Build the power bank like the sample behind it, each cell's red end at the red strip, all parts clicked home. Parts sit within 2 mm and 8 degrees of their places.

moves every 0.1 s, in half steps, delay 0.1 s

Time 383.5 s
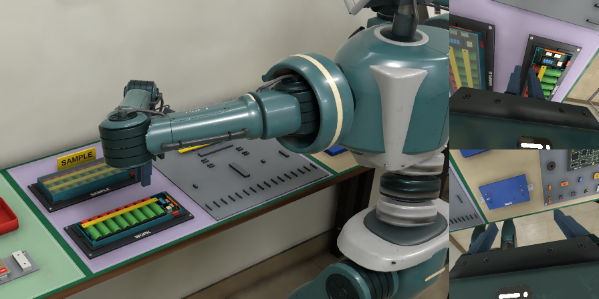C531 R609679662500600499582501558110e681638654 L465719581501600499558499419015e463649508

L564496603
L566498604502502501500e499514610
L566500604e508512614
L562502602e517514610
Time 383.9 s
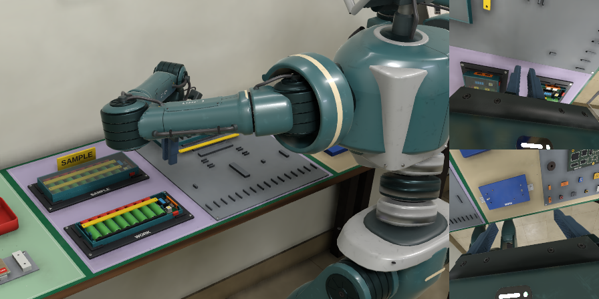C531 R609679662500600499582501558110e681638654 L479719603500600499557499418015e461654531

L563504600501502498500e526512609
L566506604
L566506604500502500500
L562508598
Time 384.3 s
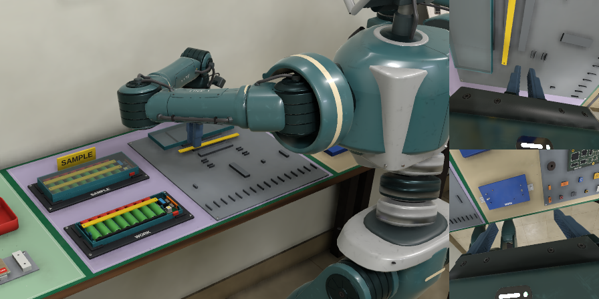C531 R609679662500600499582501558110e681638654 L495720628501600499556499417015e469657561

L550510581502502501500
L539512563
L523514540
L514514522
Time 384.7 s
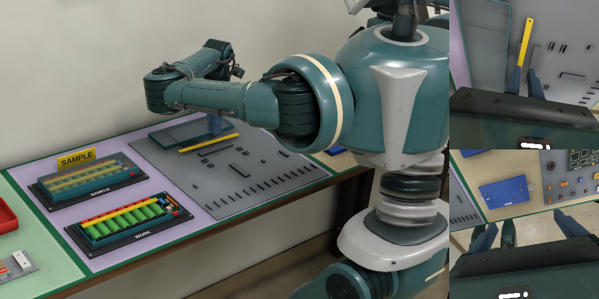C531 R609679662500600499582501558110e681638654 L505722643500600499555499417015e478658575

L506508510
hold
hold
hold
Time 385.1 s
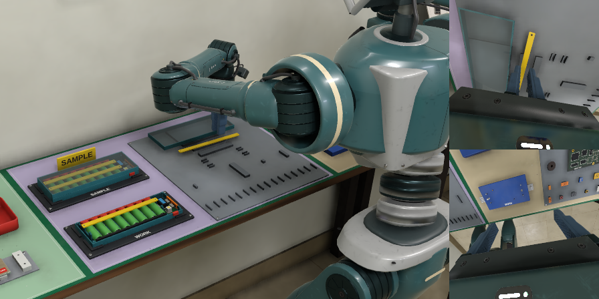C531 R609679662499600498582501558110e681638654 L506723645500600499555499417015e479659576

hold
hold
L498502499
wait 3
L496508498
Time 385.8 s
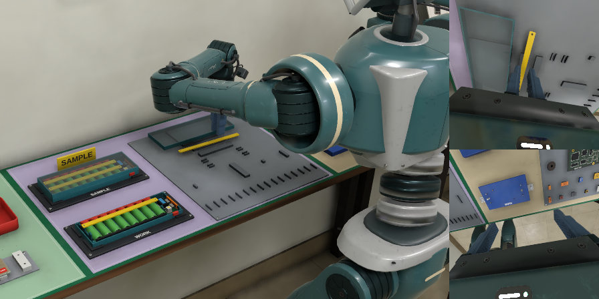C531 R609679662499600498582501558110e681638654 L506723645500600499555499417015e479659575

L492516494
L492522494
L494522495
L496522498
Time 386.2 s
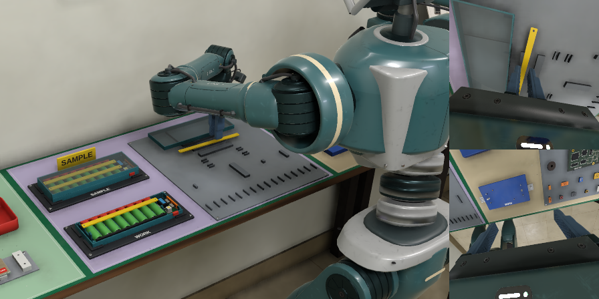C531 R609679662499600498582501558110e681638654 L505727644500600499555499417015e479661574

L498520499
L500512500
L500504500
hold
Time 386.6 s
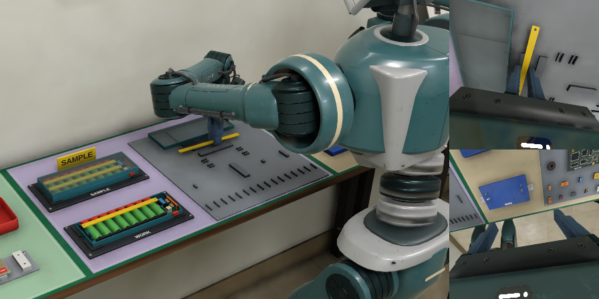C531 R609679662499600499582501558110e681638654 L504730644500600499555499417015e479662574

L500502500500500500485
hold
hold
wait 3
L500484500
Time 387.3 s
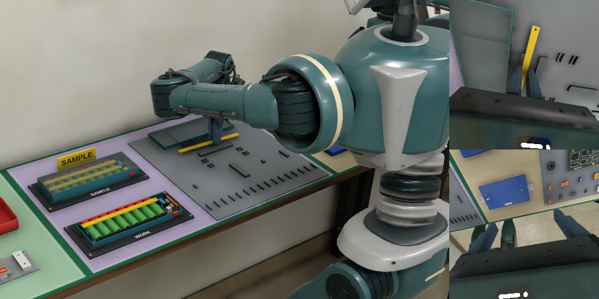C531 R609679662499600498582501558110e681638654 L504730644500600500555500417010e479662574

L499468497
L492464485
L484472464
L470478442
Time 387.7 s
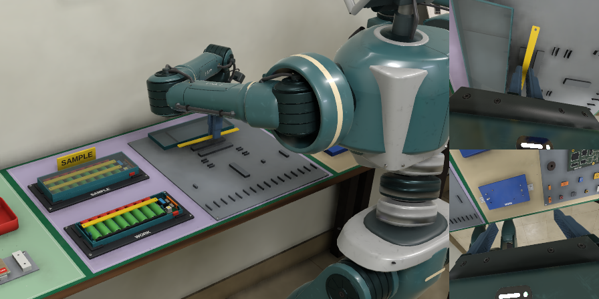C531 R609679662499600498582501558110e681638654 L503724641500600500555500417010e476659571

L462482425
L455488408498498499500
L451490397
L447494391
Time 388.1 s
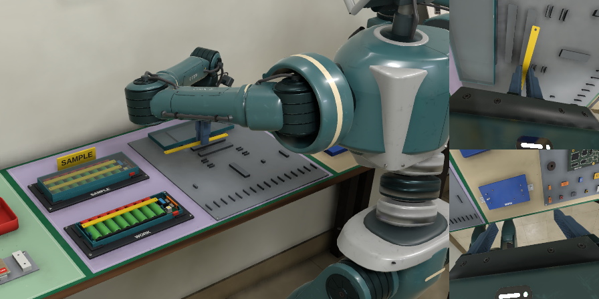C531 R609679662499600498582501558110e681638654 L495721625500600500556499417010e468657558

L448494389500498500500
L449498392
L447498391
L447500391498498499500
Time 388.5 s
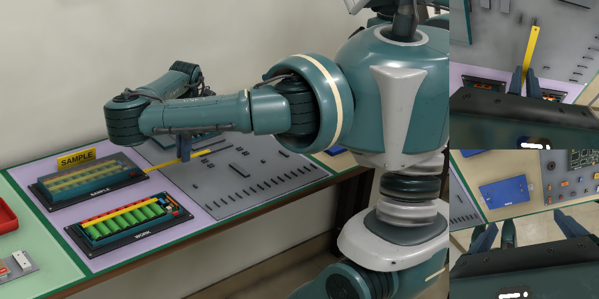C531 R609679662499600498582501558110e681638654 L482720599500600500557500418010e461654527

L449502392
L447504391
L447504391
L449506392500498500500
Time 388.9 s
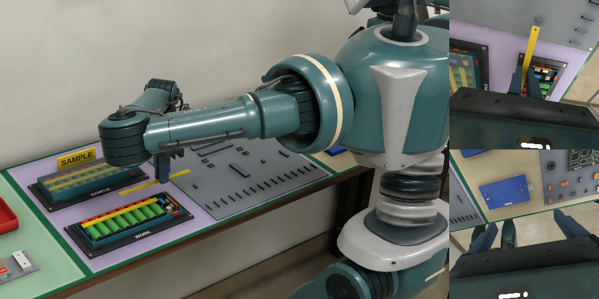C531 R609679662499600498582501558110e681638654 L471720576501600500557499418010e464649503

L450510395
L458512412
L468512436
L478512457497498501500
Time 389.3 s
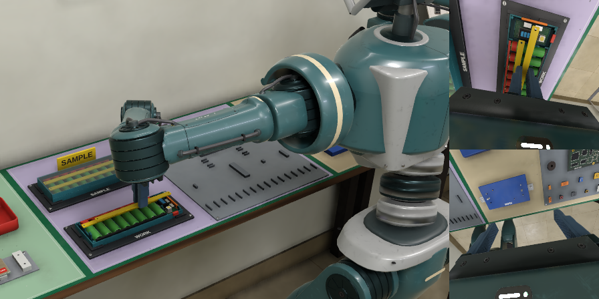C531 R609679662499600498582501558110e681638654 L463722559501600500558500419010e471644489

L488512474
L494508489
L497504496
hold
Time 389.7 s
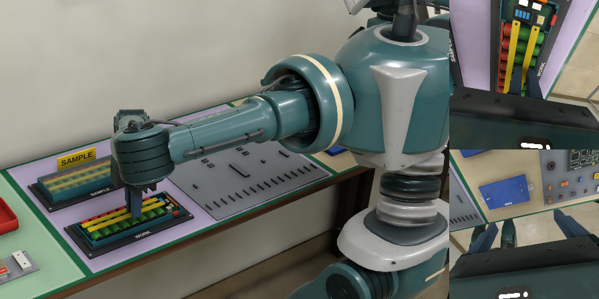C531 R609679662499600498582501558110e681638654 L461724554501600499559499419010e473643485

hold
L500506500
L502512501
hold
hold
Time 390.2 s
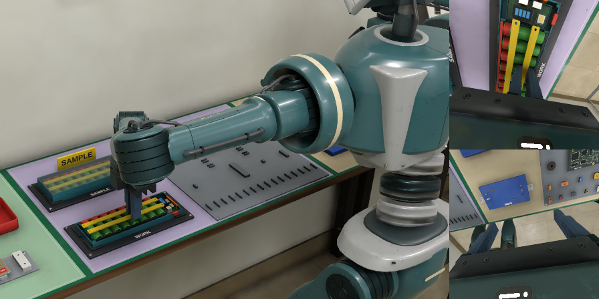C531 R609679662499600498582501558110e681638654 L461725554501600499559499419010e473643485

hold
L499502502500500500510
L499502502500500500505
hold
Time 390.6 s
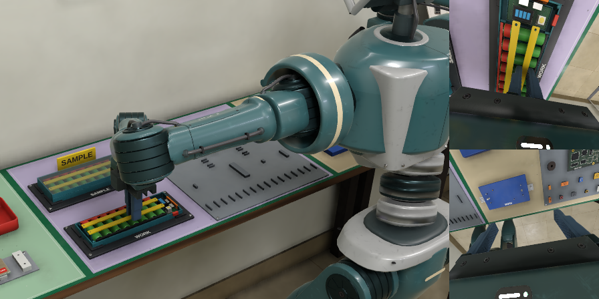C531 R609679662499600498582501558110e681638654 L461726555501600499559499419015e472643486

hold
L497498496
L487494490
L477490483
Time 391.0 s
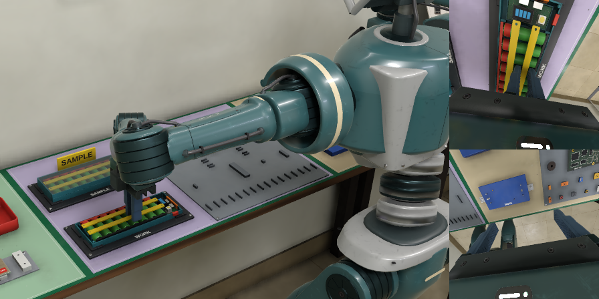C531 R609679662499600498582501558110e681638654 L460726554501600499559499419015e473643485

L488492479
L505498480
L510506489
L504514497
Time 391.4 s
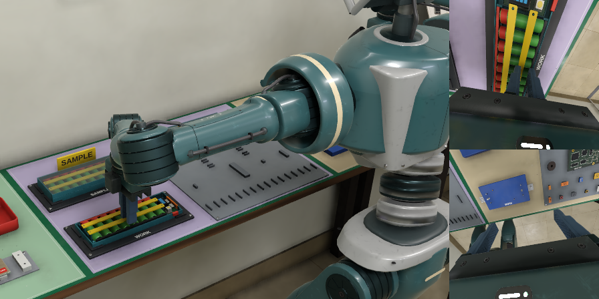C531 R609679662499600498582501558110e681638654 L459725550501600499559499419015e475642482

L500524500
L501532498
L501534498
hold
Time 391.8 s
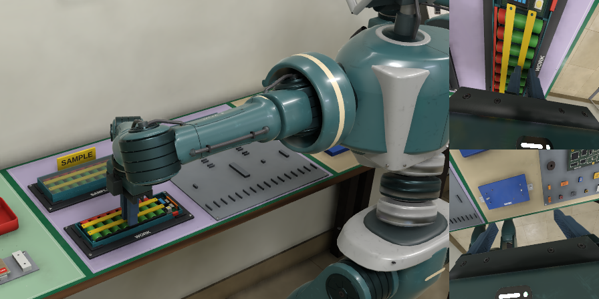C531 R610679662499600499582502558110e681638654 L459726550499600501559501419014e475641482

hold
hold
L501510498
L502490501
L506474516
